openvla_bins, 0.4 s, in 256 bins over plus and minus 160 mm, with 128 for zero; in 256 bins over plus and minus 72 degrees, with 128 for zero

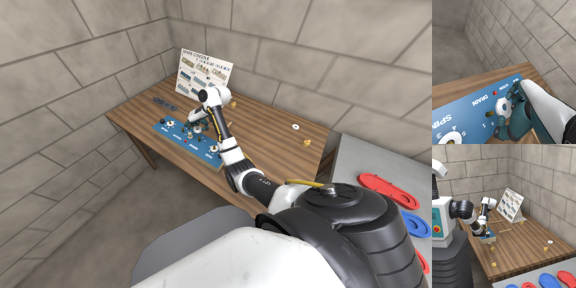R -91 -68 722, 0 60 80, -100 -7 5, 23, tips 16 21 106, 17 72 108, 6 44 64, -10 41 57, -22 41 52. Base. Head -25 52. Camera 671, 0 -60 -80

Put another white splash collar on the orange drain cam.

129 145 151 128 128 128 20 128 129 128 128 128 128 128 128 128 128 129 128 128 128 128 128 128 128 128 128
